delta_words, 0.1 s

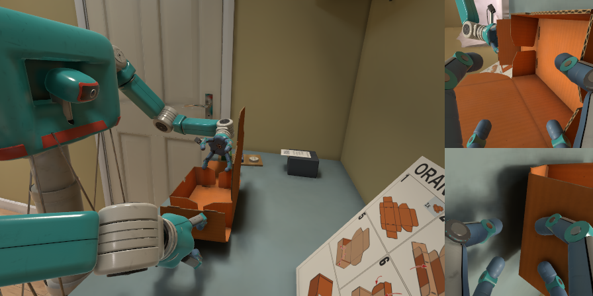R -67 318 378, 17 64 75, 72 -60 35, 55, tips 0 -31 123, 30 0 123, 0 38 121, -30 0 123. L -16 258 691, -16 24 -96, -67 68 28, 92, tips 0 53 123, 53 0 124, 0 -53 123, -53 0 123. Base. Camera 373, 1 30 95, 100 -2 0

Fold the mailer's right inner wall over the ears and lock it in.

R right 4 up 17 away 16 tipnear 1 open 3t500500500i500500500m500502501r500500500 L right 1 down 8 away 1 tipleft 1 open 2t500502499i500500500m500500500r483500497 B500500500
